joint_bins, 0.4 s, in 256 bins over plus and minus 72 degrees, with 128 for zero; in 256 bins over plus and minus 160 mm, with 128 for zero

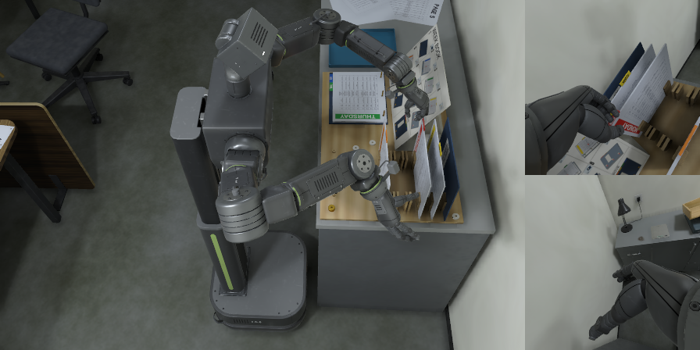R joints -4 127 15 128 -105 66 0, 496 -344 550, 83 20 -53, -5 -91 -41, 81, tips 13 -10 103, 18 89 104, 3 90 105, -11 90 102, -24 88 86. L joints 72 48 -78 96 64 -61 30, 584 188 292, -9 2 -100, -93 34 9, 14, tips 13 -26 104, 18 -52 105, 3 -53 105, -11 -53 102, -23 -55 91. Torso joints 926. Base. Camera 262 -961 1624, -10 56 -82, 99 7 -8

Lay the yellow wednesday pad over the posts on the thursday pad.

128 128 128 128 128 128 128 255 128 128 128 128 128 128 128 128 128 128 128 128 128 128 128 125 106 130 101 118 138 152 44 128 128 128 128 128 128 128 128 128 128 128 128 128 128 128 129 128 128 128
